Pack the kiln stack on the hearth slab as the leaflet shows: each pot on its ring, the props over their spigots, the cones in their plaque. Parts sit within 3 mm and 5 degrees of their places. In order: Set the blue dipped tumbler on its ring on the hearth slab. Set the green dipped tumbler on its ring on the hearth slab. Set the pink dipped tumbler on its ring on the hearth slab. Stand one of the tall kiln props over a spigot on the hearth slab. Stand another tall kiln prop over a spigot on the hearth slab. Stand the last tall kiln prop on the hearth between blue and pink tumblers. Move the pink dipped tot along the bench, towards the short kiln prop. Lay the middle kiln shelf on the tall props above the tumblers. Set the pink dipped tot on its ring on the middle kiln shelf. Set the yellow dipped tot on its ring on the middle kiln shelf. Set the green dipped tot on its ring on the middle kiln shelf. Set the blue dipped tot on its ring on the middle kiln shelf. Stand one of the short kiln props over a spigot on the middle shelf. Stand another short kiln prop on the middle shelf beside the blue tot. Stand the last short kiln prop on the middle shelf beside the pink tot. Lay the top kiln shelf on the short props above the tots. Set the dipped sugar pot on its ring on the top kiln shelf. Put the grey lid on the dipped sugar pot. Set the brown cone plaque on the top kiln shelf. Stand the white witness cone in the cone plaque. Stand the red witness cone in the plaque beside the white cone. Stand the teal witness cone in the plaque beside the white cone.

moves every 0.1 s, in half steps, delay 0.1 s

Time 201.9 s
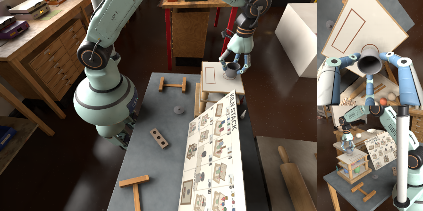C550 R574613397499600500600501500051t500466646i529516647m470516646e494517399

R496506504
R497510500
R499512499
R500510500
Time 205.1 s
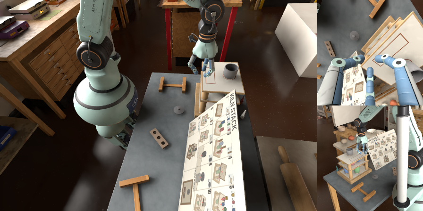C550 R534616392500600500600500500023t500479645i516509644m483510644e466499397

R432576491t500497502i504503503m496502503
R450592492
R463602493m499501501
R469600495i501500500
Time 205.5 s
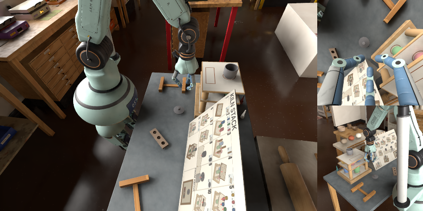C550 R520634389500600500600500500030t500477647i519512647m480512647e472502395

R473592497
R477578498
R483560498
R490542499
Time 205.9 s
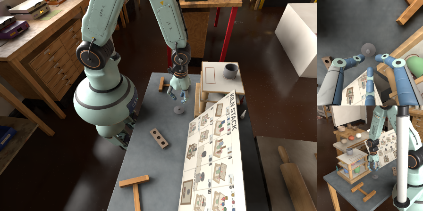C550 R515653389499600500600501500030t500476647i520511647m480512647e485510393

R497524500
R500512500
R500504500
hold
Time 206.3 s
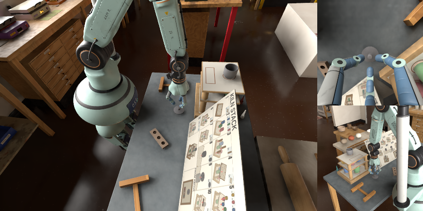C550 R514658388500600500600500500030t500476647i520511647m480512647e488513392

hold
R503514497
R503530494
R503538494
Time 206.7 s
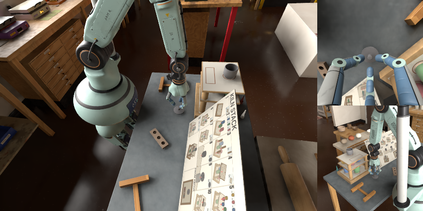C550 R514661388500600500600500500030t500476647i520511647m480512647e491515391

R501534496t500505500i495497500m504497500
R499526499
R500514500t500505500i495497500m505497500
R500508500t500505500i495497500m505497500
